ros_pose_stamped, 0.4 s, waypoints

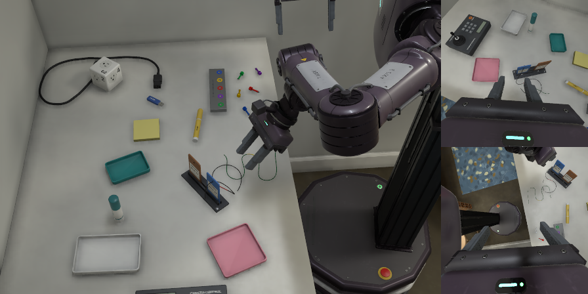R 313 18 359, -15 32 -94, 99 9 -13, 110. L 421 301 183, 52 33 -79, 51 -86 -3, 42. Base. Camera 365 1060 1156, 10 -62 -78, -99 -14 -1
right_pose: {position: {x: 0.3133, y: 0.0179, z: 0.3592}, orientation: {x: -0.671, y: -0.719, z: -0.066, w: 0.167}}
right_gripper: {position: 0.1100}
left_pose: {position: {x: 0.4208, y: 0.3005, z: 0.1829}, orientation: {x: -0.913, y: -0.244, z: -0.312, w: 0.098}}
left_gripper: {position: 0.0420}
base: {forward: 0.0000, left: 0.0000, turn_left: 0.000}

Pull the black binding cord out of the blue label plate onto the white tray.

right_pose: {position: {x: 0.3118, y: 0.0192, z: 0.3597}, orientation: {x: -0.671, y: -0.719, z: -0.067, w: 0.167}}
left_pose: {position: {x: 0.4220, y: 0.2876, z: 0.1345}, orientation: {x: -0.912, y: -0.270, z: -0.294, w: 0.089}}
base: {forward: -0.0001, left: -0.0001, turn_left: 0.000}
